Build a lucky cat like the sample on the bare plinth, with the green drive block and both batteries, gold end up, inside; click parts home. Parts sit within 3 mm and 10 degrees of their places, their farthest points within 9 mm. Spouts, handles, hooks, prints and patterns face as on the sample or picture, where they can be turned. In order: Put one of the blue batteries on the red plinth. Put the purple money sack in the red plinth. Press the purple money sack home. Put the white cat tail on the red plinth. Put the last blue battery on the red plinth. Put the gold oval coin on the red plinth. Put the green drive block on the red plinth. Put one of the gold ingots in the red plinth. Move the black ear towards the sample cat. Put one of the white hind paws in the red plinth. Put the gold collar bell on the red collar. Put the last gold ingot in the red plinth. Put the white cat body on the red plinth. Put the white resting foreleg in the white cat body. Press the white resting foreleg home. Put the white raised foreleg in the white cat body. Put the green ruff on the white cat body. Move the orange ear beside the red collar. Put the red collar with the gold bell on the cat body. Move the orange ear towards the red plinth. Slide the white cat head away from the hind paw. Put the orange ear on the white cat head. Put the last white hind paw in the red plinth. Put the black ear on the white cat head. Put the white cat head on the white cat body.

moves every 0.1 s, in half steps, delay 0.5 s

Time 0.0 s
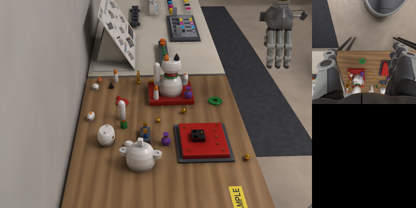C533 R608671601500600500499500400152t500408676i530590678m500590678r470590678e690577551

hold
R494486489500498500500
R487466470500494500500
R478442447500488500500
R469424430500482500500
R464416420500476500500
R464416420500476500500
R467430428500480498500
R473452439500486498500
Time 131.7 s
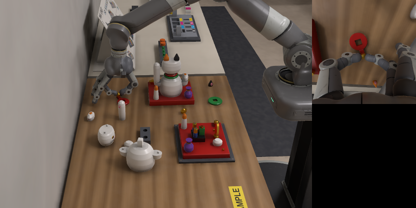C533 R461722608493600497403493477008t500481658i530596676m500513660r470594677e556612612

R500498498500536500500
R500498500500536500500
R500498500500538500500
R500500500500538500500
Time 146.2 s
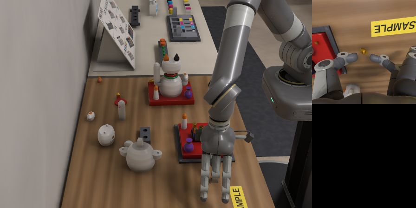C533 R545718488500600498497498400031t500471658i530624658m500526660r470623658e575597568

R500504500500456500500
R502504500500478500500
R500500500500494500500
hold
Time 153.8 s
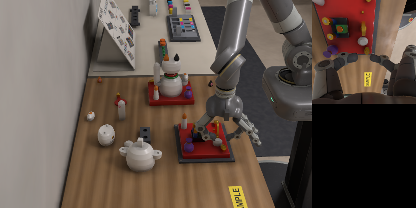C533 R551708518502600502600498496031t500472658i530617664m500526660r470618663e580588596

R396474483498584502500i500504496
R396476481498582502500e463536469
R398478483498580502500
R405484484498574502500
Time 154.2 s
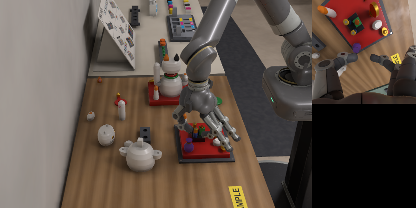C533 R530701514504600500580497440032t500471658i530622659m500526660r470624657e575592591

R423500485498550502500i500505496
R444516488498526502500
R469520495500510502500i500503497
R490516499
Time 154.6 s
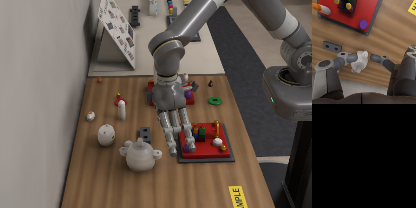C533 R506695510502600497527496404032t500471658i530622660m500526660r470625657e567599584

hold
R500502502498500502500
hold
R500500500
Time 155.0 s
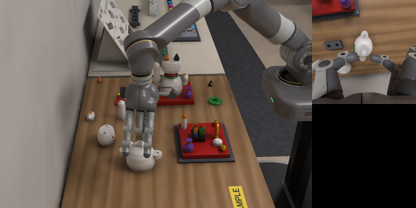C533 R489695507501600495486496401032t500471658i530624657m500526660r470624657e560609576

hold
hold
R500520500
R500540500
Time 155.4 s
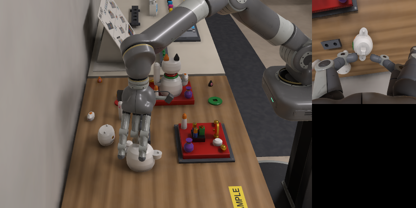C533 R487697507500600496485496401032t500471658i530625656m500526660r470624657e559610576

R500542500
R500528500
R500512500
hold
hold
